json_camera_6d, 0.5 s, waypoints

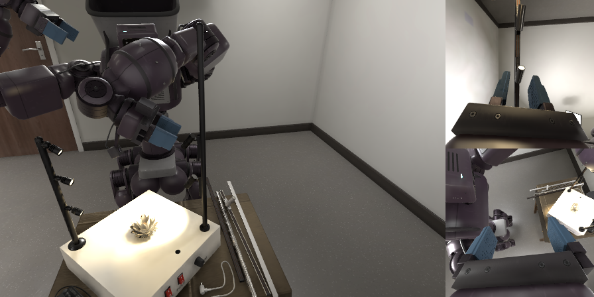R -471 -342 790, 77 50 40, 18 44 -88, 94. L -116 -29 589, 86 44 26, 6 -58 81, 36. Camera 599, 0 -89 -46
{"right": {"position": [-0.471, -0.342, 0.790], "rotation": [0.613, -0.749, -0.251, 0.178, 0.441, -0.880], "gripper": 0.094}, "left": {"position": [-0.116, -0.029, 0.589], "rotation": [-0.508, 0.683, 0.525, 0.057, -0.581, 0.812], "gripper": 0.036}}

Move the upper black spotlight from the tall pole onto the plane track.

{"right": {"position": [-0.471, -0.343, 0.790], "rotation": [0.613, -0.749, -0.251, 0.178, 0.440, -0.880], "gripper": 0.094}, "left": {"position": [-0.081, -0.014, 0.599], "rotation": [-0.520, 0.684, 0.511, 0.077, -0.558, 0.826], "gripper": 0.036}}
